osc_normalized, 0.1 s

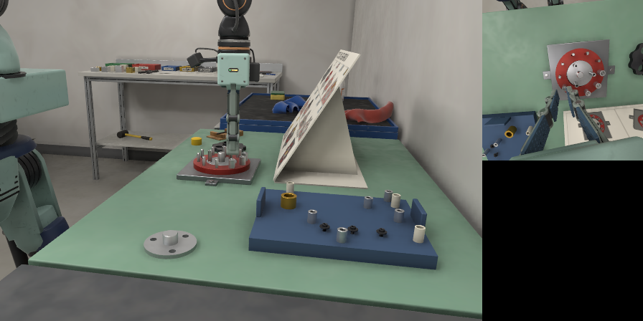R 482 128 930, 0 -1 -100, -16 99 -1, 20. Base. Camera 623 -681 1137, -14 95 -29, 99 15 2

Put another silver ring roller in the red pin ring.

[0.068, -0.101, 0.015, -0.001, -0.005, -0.051, 0.69, 0.000, 0.000, 0.000]
